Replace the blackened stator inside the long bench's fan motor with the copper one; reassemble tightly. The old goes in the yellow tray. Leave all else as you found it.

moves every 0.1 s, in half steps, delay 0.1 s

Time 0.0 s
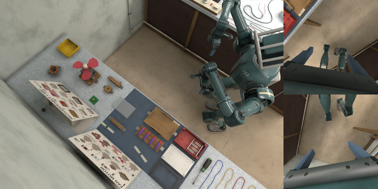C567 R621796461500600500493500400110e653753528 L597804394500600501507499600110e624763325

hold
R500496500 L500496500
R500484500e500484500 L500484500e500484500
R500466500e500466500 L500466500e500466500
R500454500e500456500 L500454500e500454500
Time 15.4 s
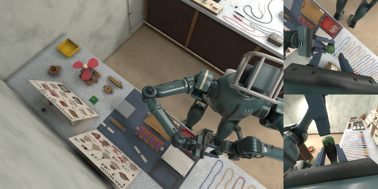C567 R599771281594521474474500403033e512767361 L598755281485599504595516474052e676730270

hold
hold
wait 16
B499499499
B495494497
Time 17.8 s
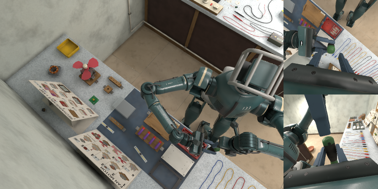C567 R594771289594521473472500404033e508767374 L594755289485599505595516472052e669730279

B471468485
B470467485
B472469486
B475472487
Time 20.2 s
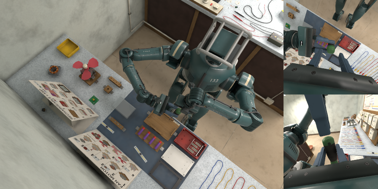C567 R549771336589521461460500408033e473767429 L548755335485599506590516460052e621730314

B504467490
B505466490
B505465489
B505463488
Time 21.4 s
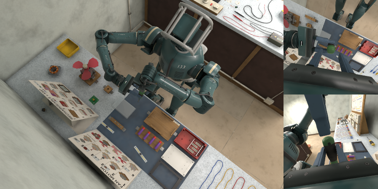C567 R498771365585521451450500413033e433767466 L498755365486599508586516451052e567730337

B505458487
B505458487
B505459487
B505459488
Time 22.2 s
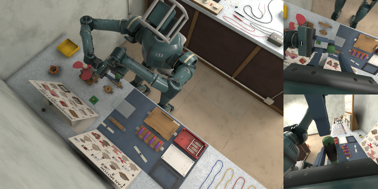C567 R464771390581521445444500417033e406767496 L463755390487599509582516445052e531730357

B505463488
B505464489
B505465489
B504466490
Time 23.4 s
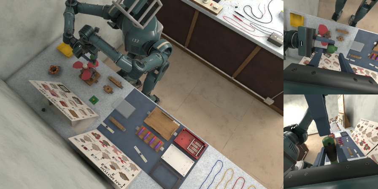C567 R426771422576521438437500422033e379767532 L426755422488599510577516438052e491730382

B503481495
B502483495
B502486495
B502488496
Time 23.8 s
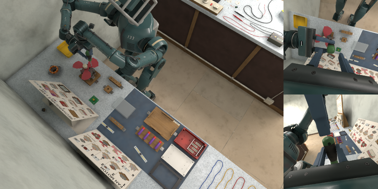C567 R419771429575521437436500423033e374767539 L419755429488599510576516436052e484730388

B501490497
B501492498
B501494498
hold
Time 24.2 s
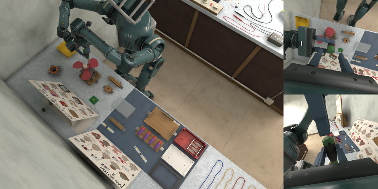C567 R416771432574521436435500424033e371767542 L415755432488599510575516436052e480730390

hold
hold
L501522502
L498544507
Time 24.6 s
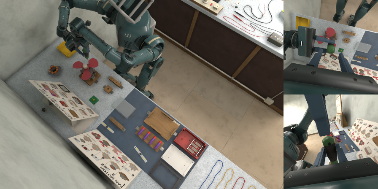C567 R416771432574521436435500424033e371767542 L415755433488599510575516436052e480731390

L496556507
L495556505
L496554507e497518488
L493552506e497516490
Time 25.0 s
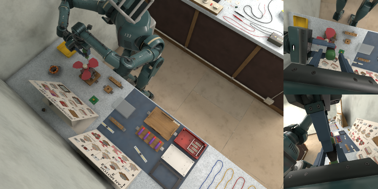C567 R416771433574521436435500424033e371767542 L414767434488599510575516436052e479736387

L495546505e496516493
L497540503
L497522503
L498508501
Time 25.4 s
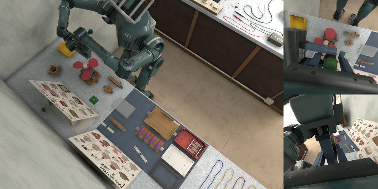C567 R415771433574521436435500424033e371767542 L413776435488599510575516436052e478739385

hold
hold
L500500500500500500460
L500500500500500500460
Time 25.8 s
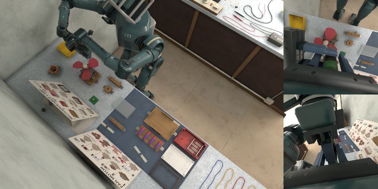C567 R415771433574521436435500424033e371767542 L413777435488599510575516436050e478739385

L500500500500500500460
L500500500500500500460
hold
hold
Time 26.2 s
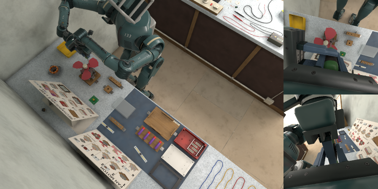C567 R416771432574521436435500424033e371767542 L413777435488599510575516436029e478739385

hold
hold
R500500500500500500523
hold
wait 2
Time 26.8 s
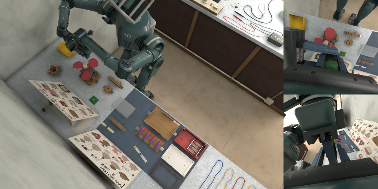C567 R416771432574521436435500424050e371767542 L413777435488599510575516436029e478739385

hold
hold
R488496509
R470492527
R448488545 L501498502
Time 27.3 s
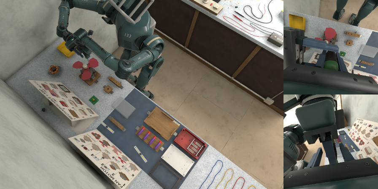C567 R414770434574521436435500424056e372767544 L413777435488599510575516436029e478739385

R431484559
R428490558512504499500
R440502547533514500500
R449512536548520500500e513464526 L496500501498508501500
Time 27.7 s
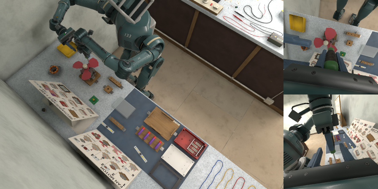C567 R400768445573525436433505426056e374766554 L413777435488599510575516436029e478739385

R451518533554524500500e513458517 L488500503498522499500
R449520534556524500500e509466510 L477500508495538497500
R449520534553524498500e507470502 L470502510491550496500
R451520533553524498500e505468497 L466500511489556497500
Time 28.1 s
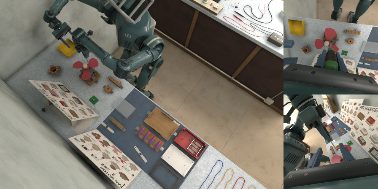C567 R389772453562549439422531446056e377759557 L410777436491599509561513422029e472740389

R453520535554522500500e501474487 L466502511491560496500
R451520535552524503500e501476487 L466500511491560496500
R451524535550528503500e504474491 L465502509491558496500
R451522535546534509500 L470500510491552496500
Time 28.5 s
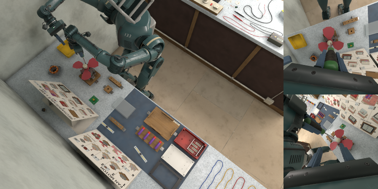C567 R379776460552571452414546476056e377753554 L402777438498600504522505403029e464741398

R451522533541538514500 L475500507493542498500
R451524533538540519500 L485500504496528499500
R449526534538540519500 L492500502
R449524536538540519500
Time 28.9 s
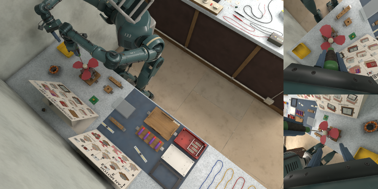C567 R368781468531588464409538514056e379749555 L398777440500600500496500400029e460742403

R451524535538540519500
R451524535536540520500e504474484
R451522535536540520500e506472482
R457518534534536518500
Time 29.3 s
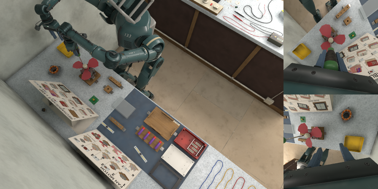C567 R357786475510598484414517548056e380744552 L397777440500600500496500400029e460742403

R466514528526528514500
R480508518517518508500
R491504506507508504500
hold
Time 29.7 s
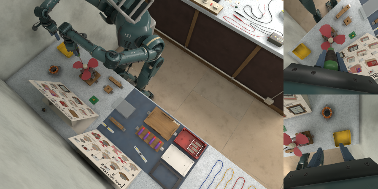C567 R351789480500600500424501565056e380742549 L397777440500600500496500400029e460742403

R500500500
hold
L501502512
L501508537
L503522553
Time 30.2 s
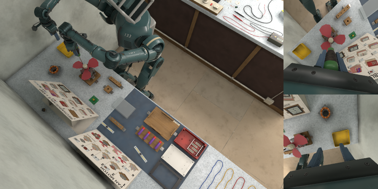C567 R351789480500600500424500565056e380742549 L398777441500600500496500400029e459742404

L504542557e488508516
L505560542
L503568520
L503562503
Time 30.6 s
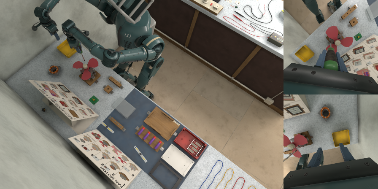C567 R351789480500600500424500565056e380742549 L398787452500600500496500400029e456746406

L502542499
L502528499
L500522500
L499520498
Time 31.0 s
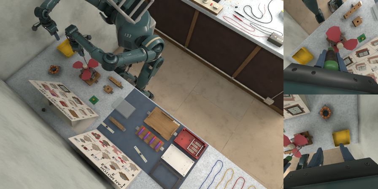C567 R351789480500600500424500565056e380742549 L399796452500600500496500400029e456750404

L500520500e501502498
L500516500
hold
hold
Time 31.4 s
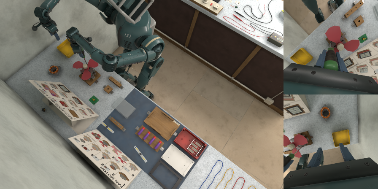C567 R351789480500600500424500565056e380742549 L399800452500600500496500400029e456751404

hold
L500504500500452500500
L500504500498402501500
L500504500498382501500e503482505
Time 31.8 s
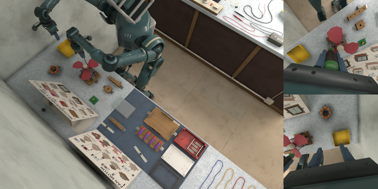C567 R351789480500600500424500565056e380742549 L399799452499600500530501404029e456750404

L500506500499380498500
L500504500499378498500e503478510
L500502500498378499500
L500504500498378499500e505476511
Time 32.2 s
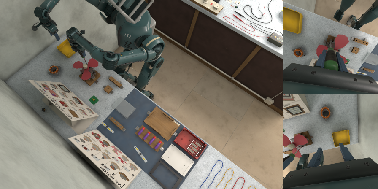C567 R351789480500600500424500565056e380742549 L398800452499600500593501462029e457746405

L501502498499386498500
L501504498499428498500
L502504499499474496500
hold
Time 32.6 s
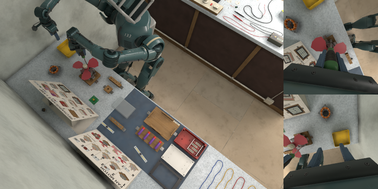C567 R351789480500600500424500565056e380742549 L398800452498600500599501516029e458743406

hold
L499504498499452498500e500490508
L497504497499402498500
L495504497499382498500e503478518
